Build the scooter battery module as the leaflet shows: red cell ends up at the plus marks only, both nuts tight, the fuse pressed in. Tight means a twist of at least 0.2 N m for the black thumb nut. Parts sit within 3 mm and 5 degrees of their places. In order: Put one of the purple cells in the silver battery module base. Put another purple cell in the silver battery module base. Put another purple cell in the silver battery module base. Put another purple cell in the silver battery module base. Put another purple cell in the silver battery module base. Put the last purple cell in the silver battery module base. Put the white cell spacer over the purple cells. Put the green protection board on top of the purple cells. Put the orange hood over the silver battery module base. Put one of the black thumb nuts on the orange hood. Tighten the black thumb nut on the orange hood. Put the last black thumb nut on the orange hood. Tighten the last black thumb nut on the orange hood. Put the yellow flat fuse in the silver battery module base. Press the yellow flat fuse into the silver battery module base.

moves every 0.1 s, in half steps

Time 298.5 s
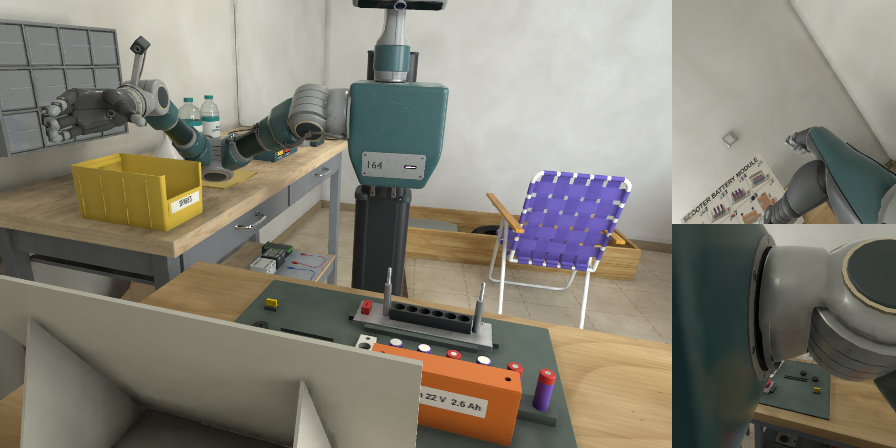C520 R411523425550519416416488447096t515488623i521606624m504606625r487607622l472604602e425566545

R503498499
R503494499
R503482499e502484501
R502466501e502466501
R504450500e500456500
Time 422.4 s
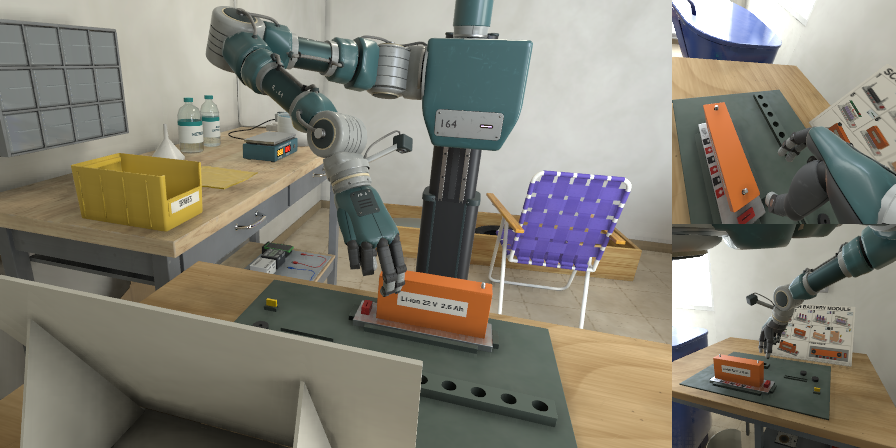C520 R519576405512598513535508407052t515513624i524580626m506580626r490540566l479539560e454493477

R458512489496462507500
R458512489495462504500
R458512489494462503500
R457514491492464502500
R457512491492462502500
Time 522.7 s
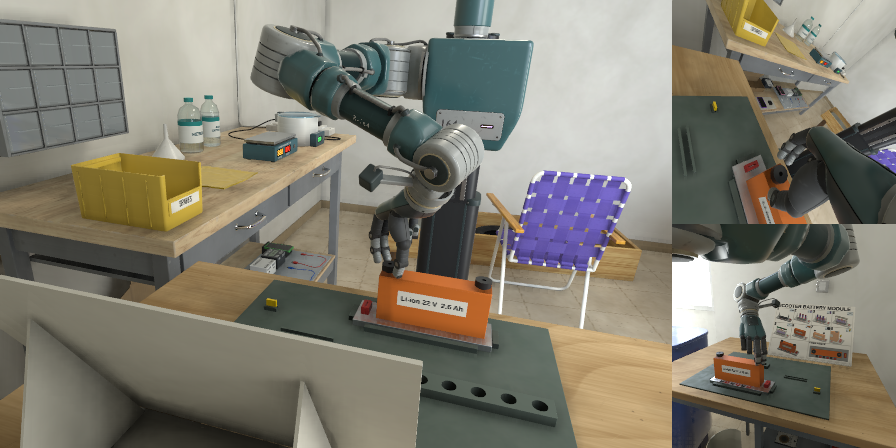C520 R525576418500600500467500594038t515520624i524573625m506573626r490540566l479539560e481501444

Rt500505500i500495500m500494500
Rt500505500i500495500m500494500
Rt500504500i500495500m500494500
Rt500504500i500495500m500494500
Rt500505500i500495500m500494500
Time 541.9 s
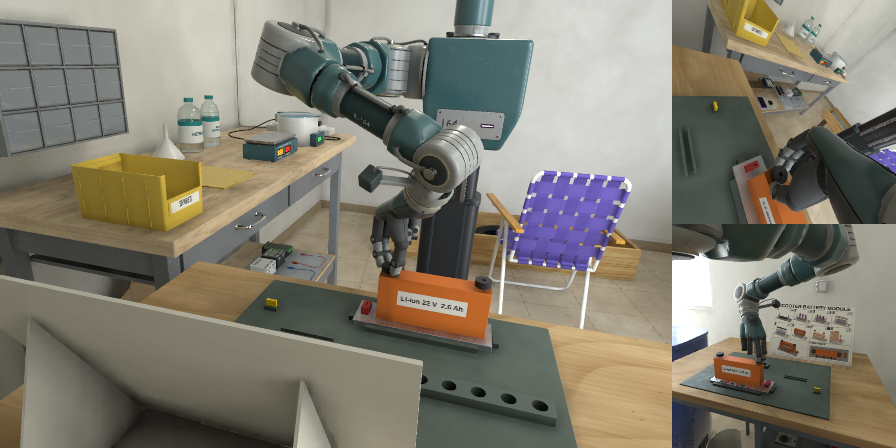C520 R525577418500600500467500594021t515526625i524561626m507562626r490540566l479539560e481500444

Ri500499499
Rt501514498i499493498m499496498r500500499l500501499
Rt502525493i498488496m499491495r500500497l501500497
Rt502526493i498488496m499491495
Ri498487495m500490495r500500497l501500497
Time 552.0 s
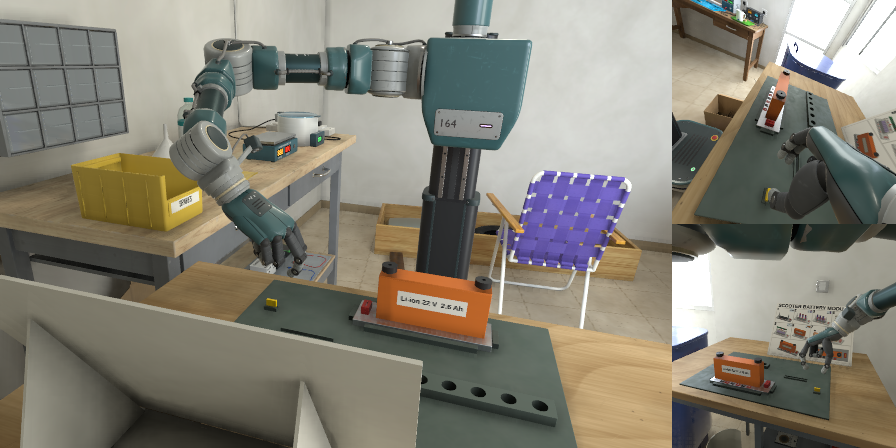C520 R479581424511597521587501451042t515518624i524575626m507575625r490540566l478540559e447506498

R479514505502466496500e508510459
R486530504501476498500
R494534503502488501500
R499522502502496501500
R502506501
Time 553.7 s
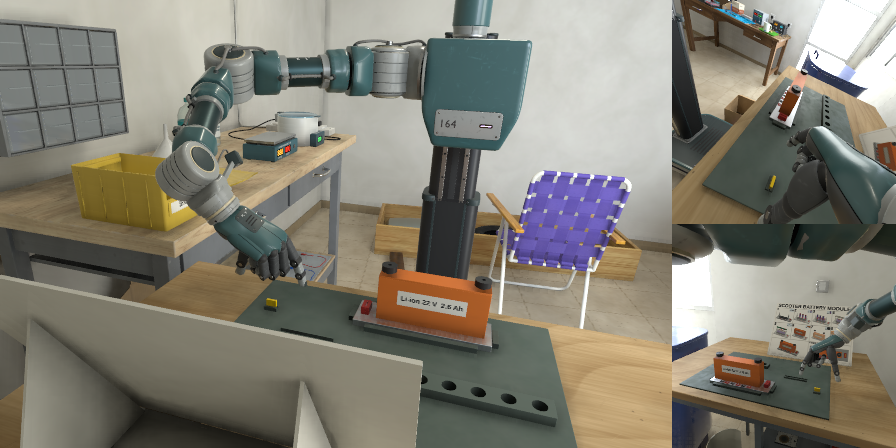C520 R475587424508597524595500468071t515488623i515605623m506543575r490540566l478540559e449509491

R502502501t500506501i500486502
R502506501t500512501i500482502
R504508502t500515501
R504508502t499513500i499489500
R502508501t499512500i499489500
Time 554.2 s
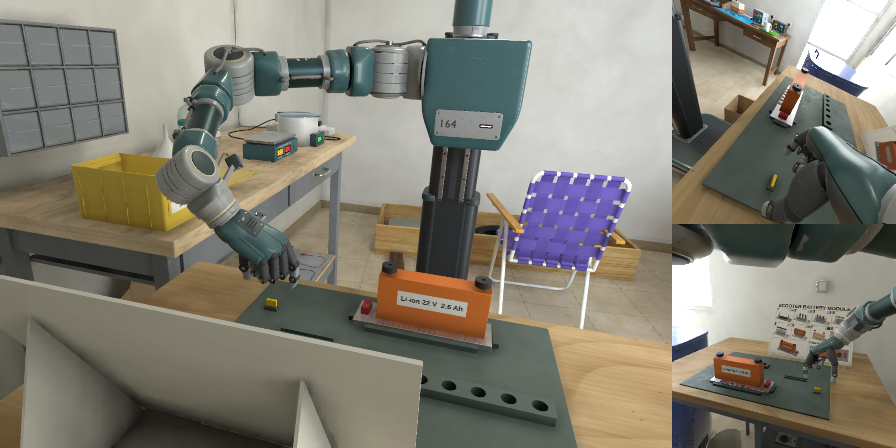C520 R475589424508597524595500468046t515504625i515586626m506543574r490540566l478540559e449509491

R502508501t500512500i500489500
R502508501t500512500i500489500
R504508502t500510500i500494500
R504508502t500509500i500495500
R504508502t500506499i501490498m500500499
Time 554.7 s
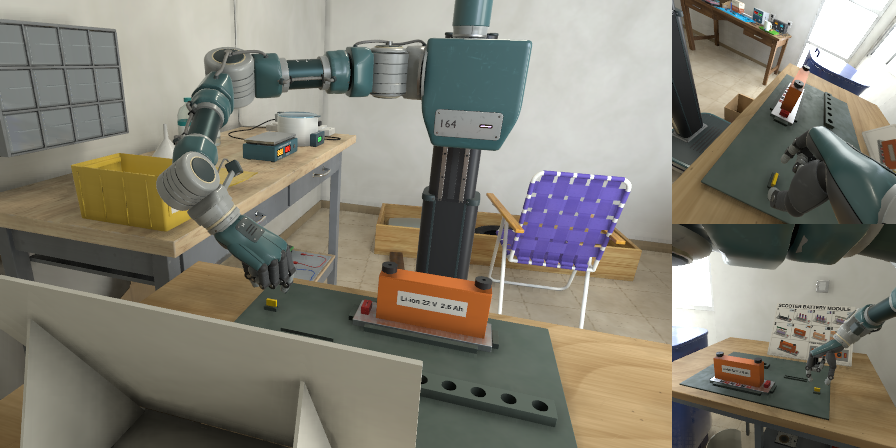C520 R475591424508597524595500468022t515520625i515572626m507543574r490540566l478540559e449510490

R502514501t500499500i500498500m500501500
R502522501t501500500i500499500
R503528499t500501500i499504500m500500501
R502528501i500502500
R504520502
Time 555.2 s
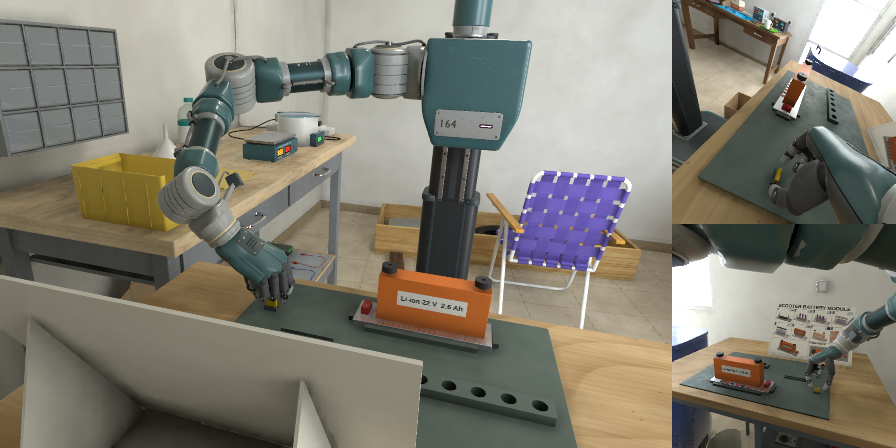C520 R475597424508597524595500468019t515523624i515569625m507543574r490540566l478540559e450513488

hold
hold
hold
Rt500504500i500496500
Ri500495500
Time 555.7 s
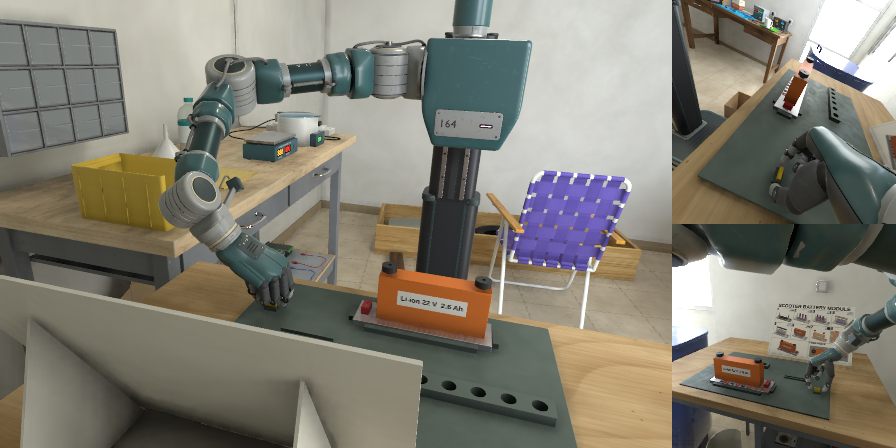C520 R475598424508597524595500468016t515525624i515568625m507543574r490540566l478540559e450514488

Rt500504500i500495500
Rt500504500i500495500
Ri500495500
Rt500503500i500495500
Rt500503500i501494500
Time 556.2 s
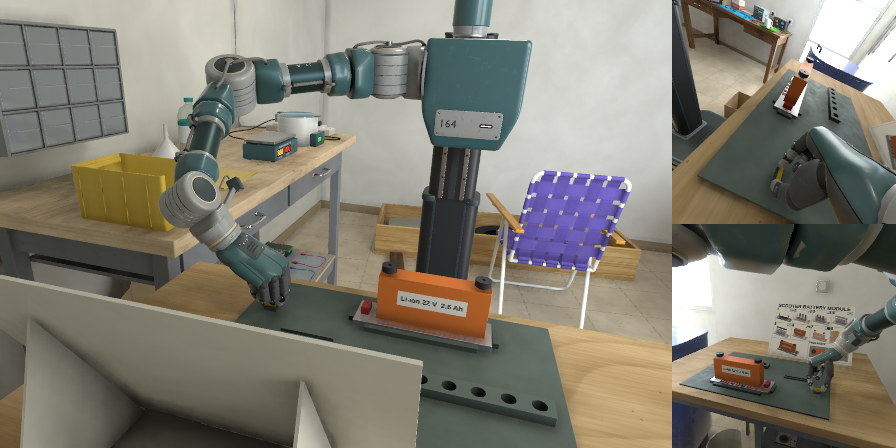C520 R475598424508597524595500468008t515530624i515562626m507543574r490540566l478540559e450514488

Rt499500500i500498499
Rt500505499i501495498m500500499
Rt501510497i501491496m500500497r500500497l500500497
Rt501512497i501490497l501500497
Rm500500497r500500497
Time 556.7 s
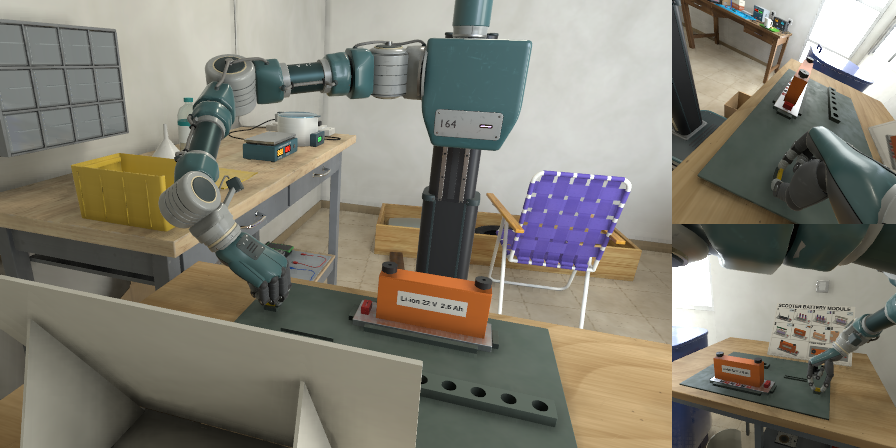C520 R475598424508597524595500468006t515531624i516560625m507543572r490540563l479540557e450514488

Rt501511497m500500497r500500497l501501498
Ri502489497m500500497l500500498
Rm500500497r500500497l500500498
R502492501m500500497r500500497l500500498
R502476501
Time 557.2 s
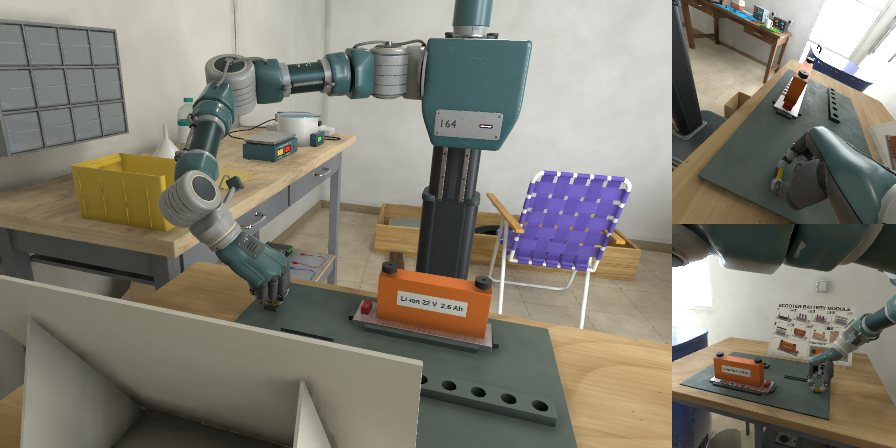C520 R475598424508597524595500468006t515531624i516560626m507544567r490540559l479540554e450514488

R506462501500504500500m500500497r500501498l500501498e496478507
R513458500500512500500e493476521
R521464500500522500500m500500497r500501498l500501498e492480528
R530478500500530500500
R532488499500534500500
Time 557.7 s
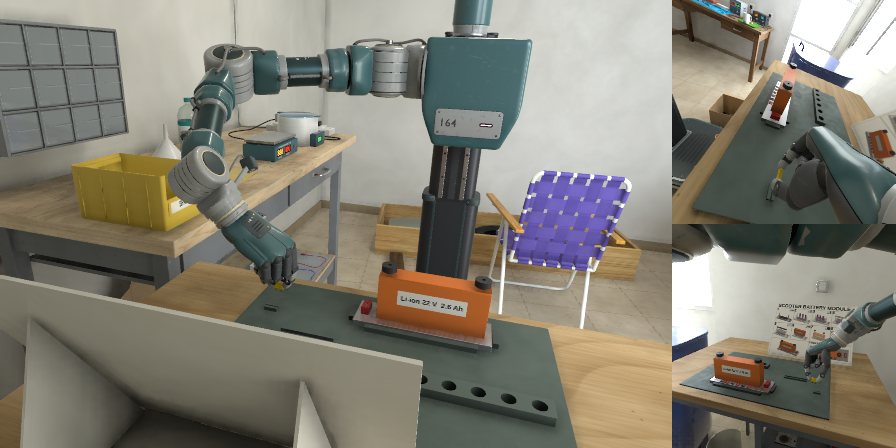C520 R480589424512597522588500452006t515531624i516560626m507544564r491541556l478541551e448509494

R535494498500536500500m500501499r499502499
R535494498500538500500
R535496498500538500500
R534496500498538499500
R535494498498538499500
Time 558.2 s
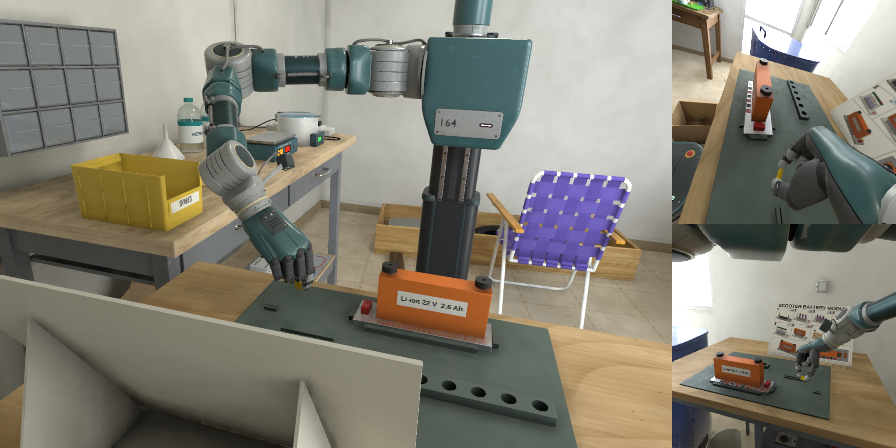C520 R488589423519597517567500426007t515531624i516560626m507545563r490543556l478541551e446507502

R534494500500536500500
R535494498500536500500
R534494500500538500500
R536494501500538500500
R537494499500538500500
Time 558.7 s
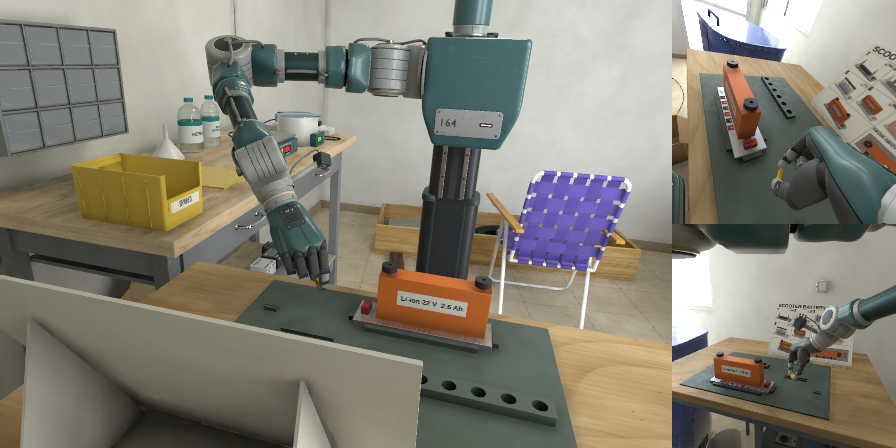C520 R497587422524597510539500408007t515531624i516560626m507545563r490543556l478541551e446505506

R537494499500538500500e497506510
R537494499500536500500
R536496501500538500500t502510497
R538494497497538501500
R538496497499538502500
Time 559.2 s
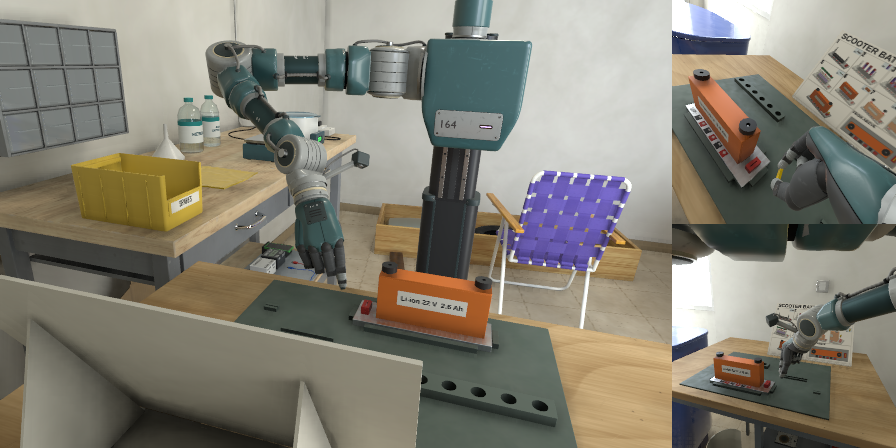C520 R506586422526597501506500400007t516531624i516560626m507545563r490543556l478541551e446507506

R535494498500538500500
R535494498500538500500
R535494498498538499500
R536496496498538499500
R532502499500534500500
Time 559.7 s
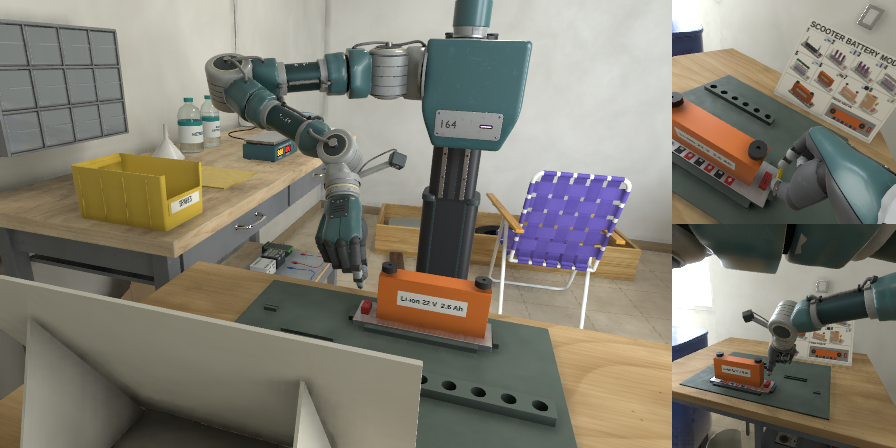C520 R514585420526596492473499404007t516531624i516560626m507545563r490543556l478541551e447513500

R523522499500522500500
R513530500500512500500
R505522503
hold
hold
hold
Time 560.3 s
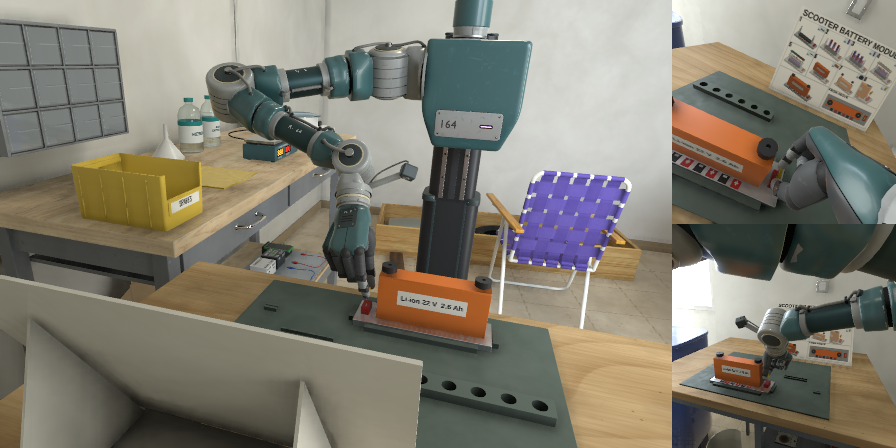C520 R516590420525596490465500406007t516531624i516560626m507545563r490543556l478541551e449518494

R503506499t501513496i501487495
R501510498t502518494i503482493
R500512500
R501508503t502520494i503481493
R503506504
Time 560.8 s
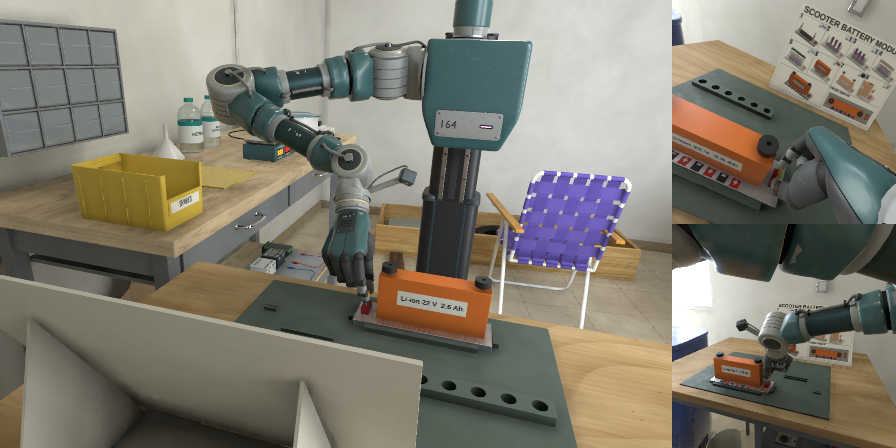C520 R516592420525596490465500406006t516531624i516559625m507545563r490543556l478541551e449519494

hold
R504502500
R505502498
R504504500
R501504503
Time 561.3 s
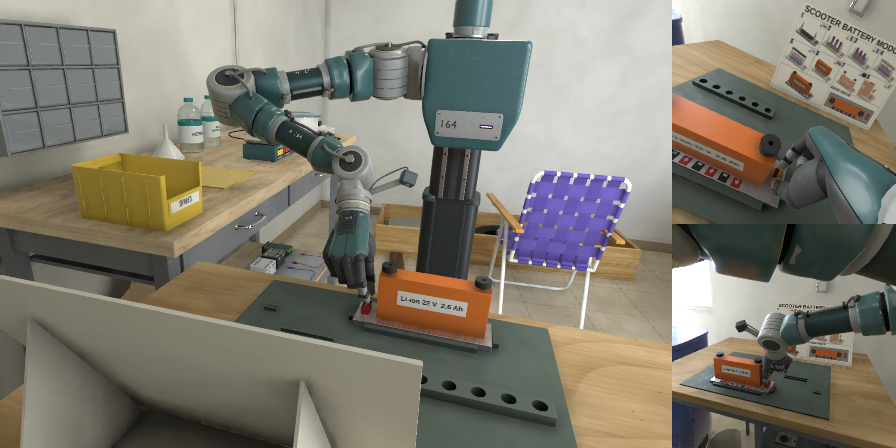C520 R516592420525596490465500406006t516532624i516560625m507545563r490543556l478541551e449520494

R501506503
R501508503
R502510501
R502512501
Rt500519493
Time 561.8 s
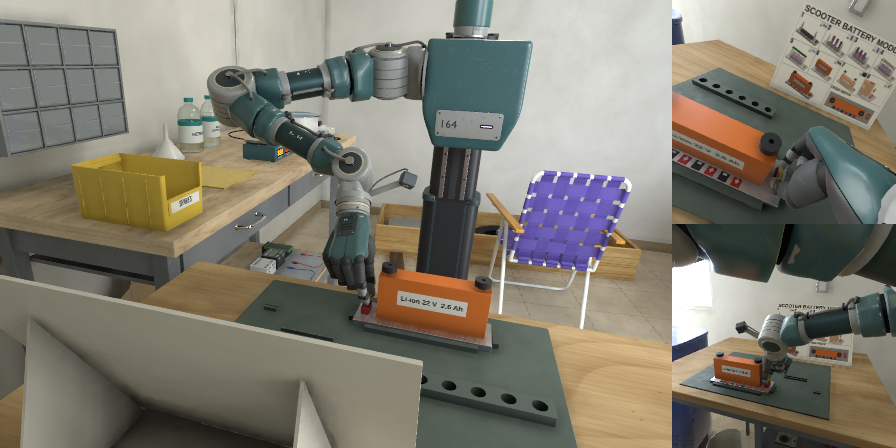C520 R516594420525596490465500406005t517532624i516560625m507545563r490543556l478541551e449520494

R502504501
hold
hold
R504490502
R504482502498500499500
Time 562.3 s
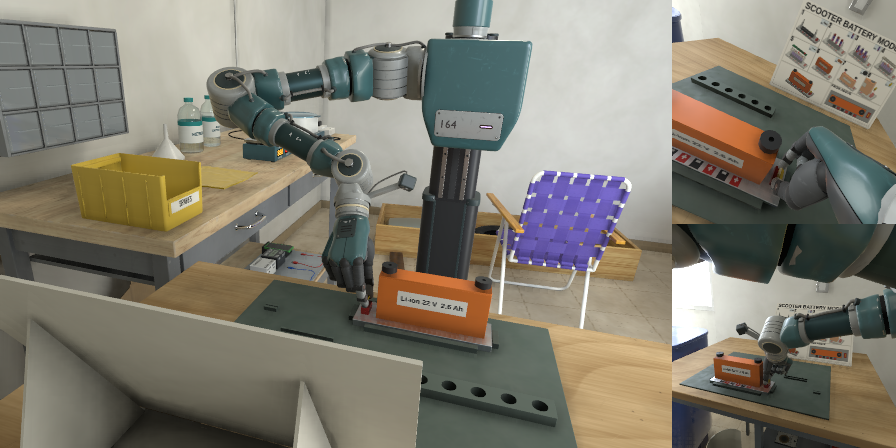C520 R516594420525596491465500406006t516532624i515560626m507545563r490543556l478541551e449520494

R502480501495500493500
R499486502493500483500
R496494503490500472500
R495500502488500467500
R495504504487500466500
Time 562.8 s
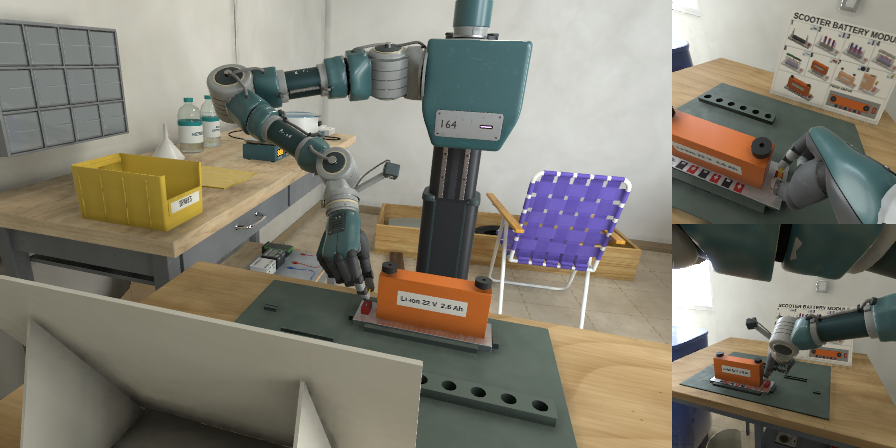C520 R516591420541590484465500406006t516532624i515560626m507545563r490543556l478541551e447519503

R496504503485500465500
R496504503486500463500
R496504503486500463500
R496504503485500465500
R498504504487500468500
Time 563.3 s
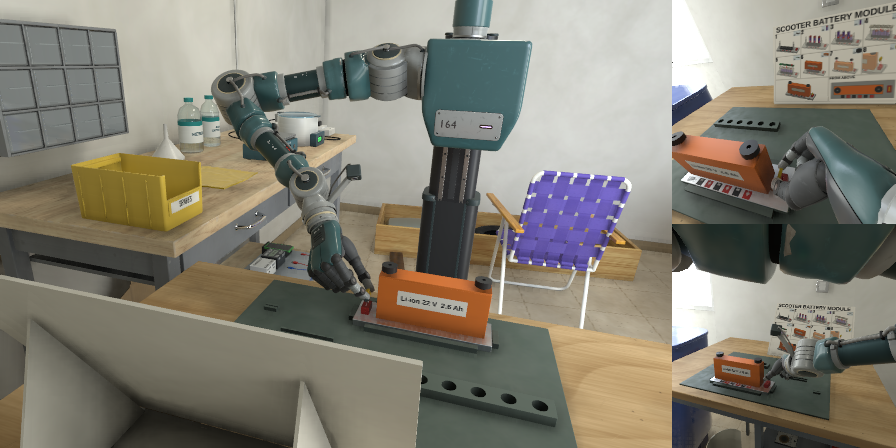C520 R515591420567569474465499406006t516532624i515560626m507545563r490543556l478541551e447523515

R498504504494500481500
hold
hold
R504498500
hold
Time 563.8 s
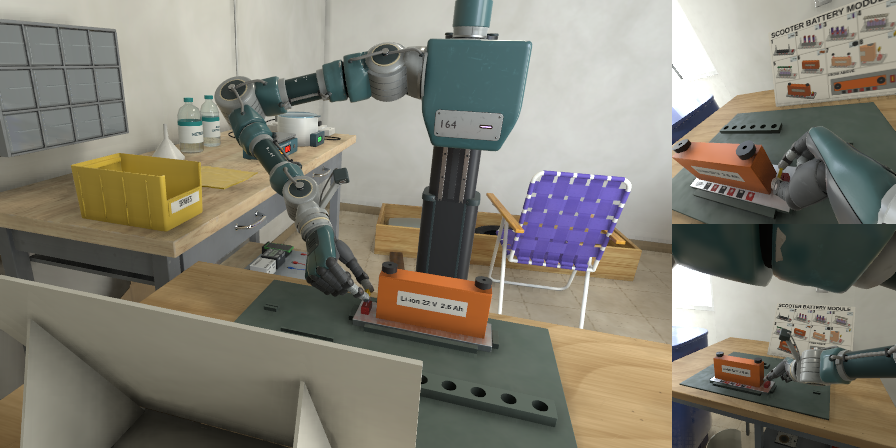C520 R515591420573563473465500406006t516532624i515560626m507545563r490543556l478541551e448526518

R501500503495502502500
R499502506486506506500e512526529
R497504510477510508500
R497502510475510509500
R496504507481508506500
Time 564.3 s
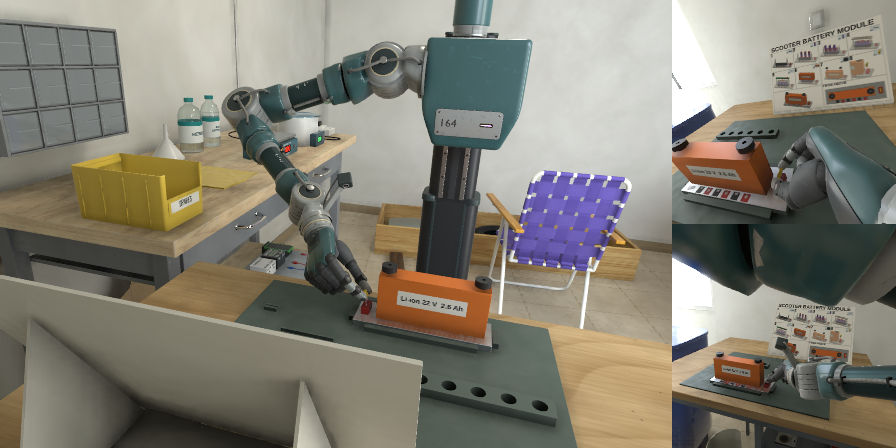C520 R514592421568562461461485409006t516532624i515560626m507545563r490543556l478541551e451533526

R501502503491506504500
R503502499
R505500498
R504502500e505510507
R506502501e507512508
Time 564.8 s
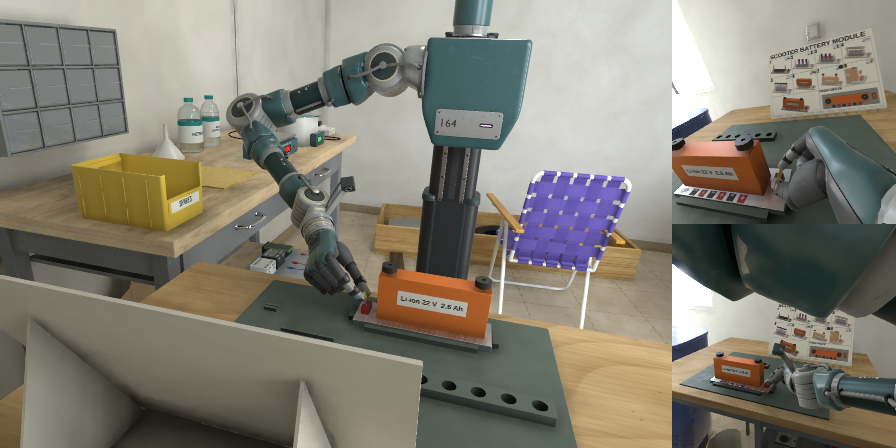C520 R513593421566561457459481411006t516532624i515560626m507545563r490543556l478541551e453536528

Re506510510
R505500498t501518494i504480492
R505502498
R505500498
R504500500
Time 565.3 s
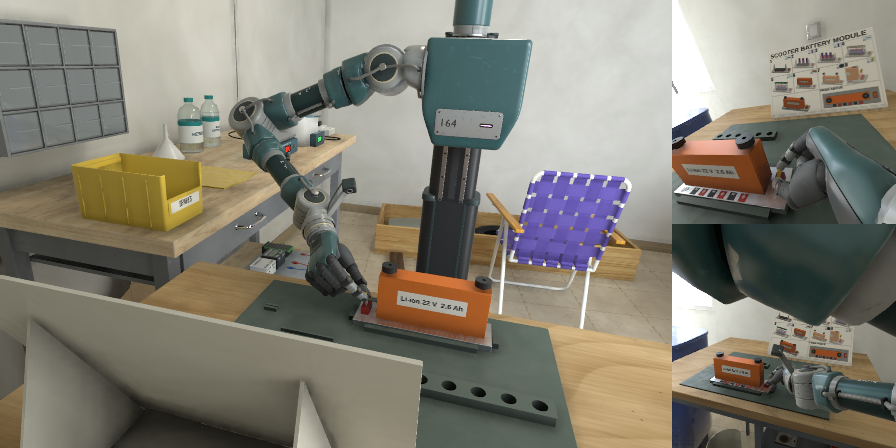C520 R514594421566561457459481411001t514534623i518555624m507545563r490543556l478541551e454538529

Rt503518494
hold
hold
hold
R504498500501500503500t504517494i500485494
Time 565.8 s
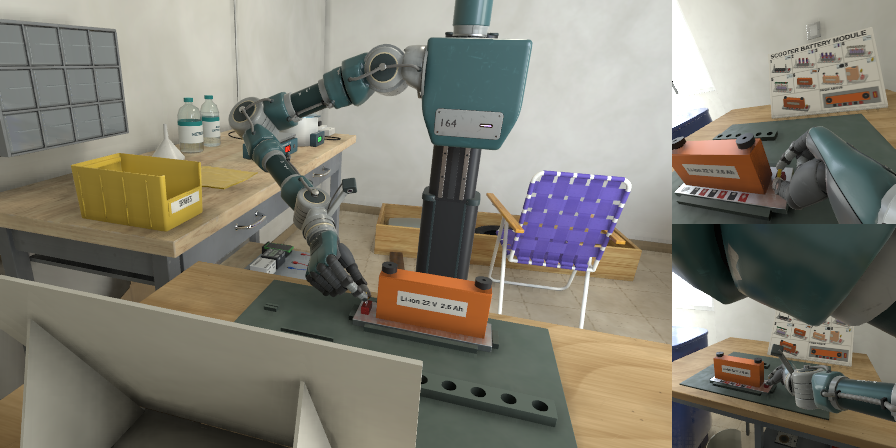C520 R514593421566561457459481411003t514533624i518557625m507545563r490543556l478541551e454538529

R505496498502500508500t504516495i500485495
R506496497504498514500t505515495i501485495
R508496498505498516500i503485494
R509496500506500519500t502514495
R509496500508500523500
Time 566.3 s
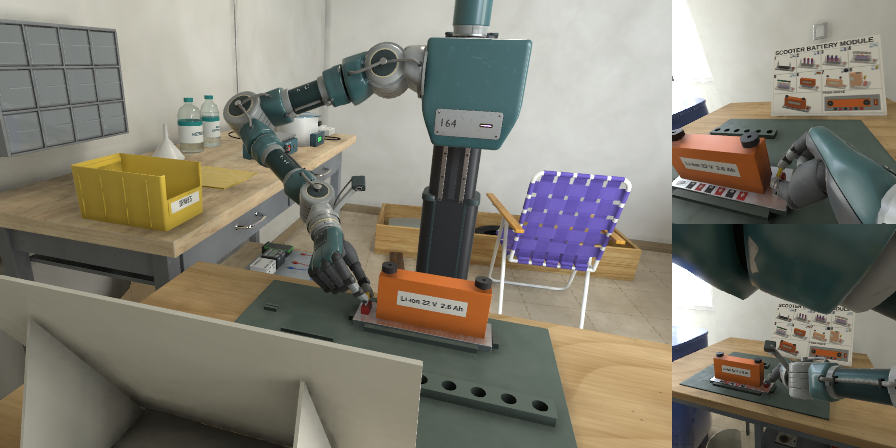C520 R515593421559570459461480410006t517532624i516560626m507545563r490543556l478541551e451534524

R509496500507500524500t500514496
R509496500507500524500i502484495
R509496500508500523500
R509498500508500523500
hold
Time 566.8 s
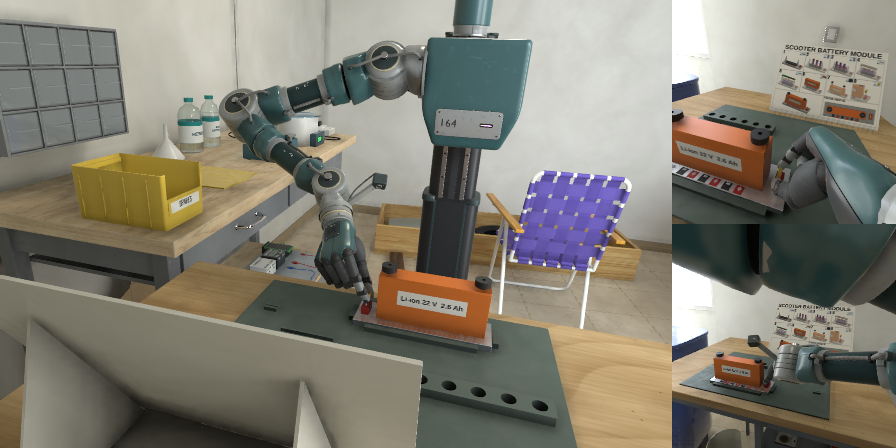C520 R516593421542583464466479409006t516531624i516560626m507545563r490543556l478541551e450533518

R504500500502500505500
hold
hold
hold
R502498501
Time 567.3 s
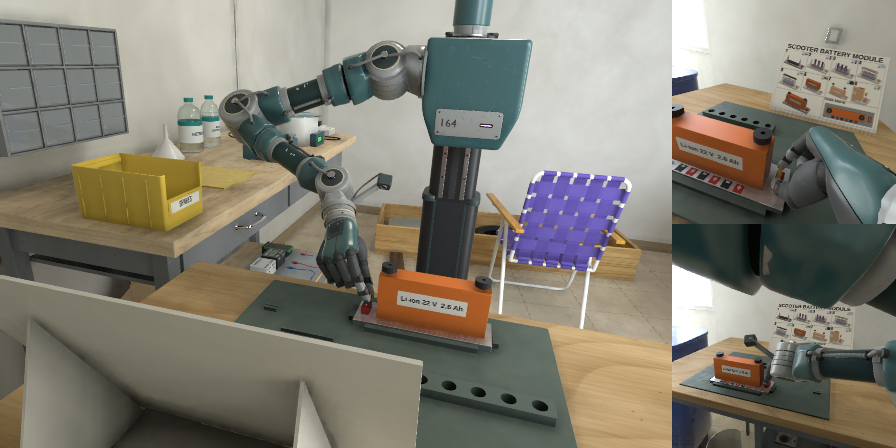C520 R516593421541584465466478408006t515531624i516560626m507545563r490543556l478541551e450533517

R502496501
R502496501
R502496501
hold
Rt503515495i502485494
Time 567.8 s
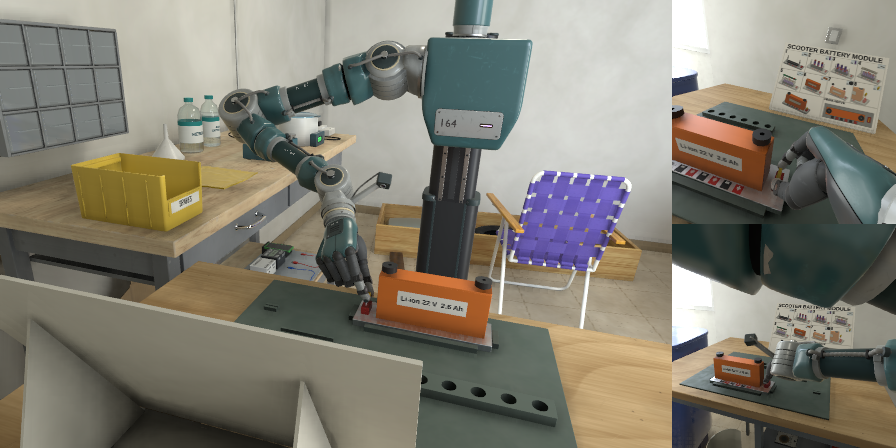C520 R516592421541584465466478408006t515531624i516560626m507545563r490543556l478541551e450533517

hold
hold
R500498500498496495500
R500500500496492491500
R499500502497494489500
